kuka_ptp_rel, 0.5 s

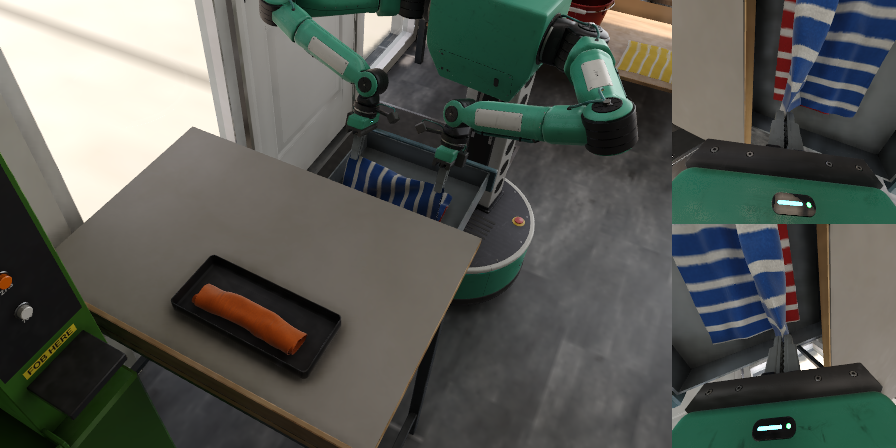R joints 93 46 -109 132 -123 73 -4, 485 -163 824, 38 4 -93, 92 10 38, 2. L joints 102 28 -117 130 -118 75 24, 464 94 827, 38 4 -93, -92 -10 -38, 3. Torso joints 543. Base. Camera 1532 536 1941, -54 -39 -75, -59 81 0

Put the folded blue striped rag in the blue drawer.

R: PTP_REL {A1 -2.49, A2 0.50, A3 -1.38, A4 2.55, A5 -4.31, A6 0.64, A7 2.93}
R: GRIP(0.0)
L: PTP_REL {A1 -1.64, A2 -1.50, A3 -1.44, A4 2.12, A5 -3.00, A6 0.96, A7 4.35}
L: GRIP(3.1)
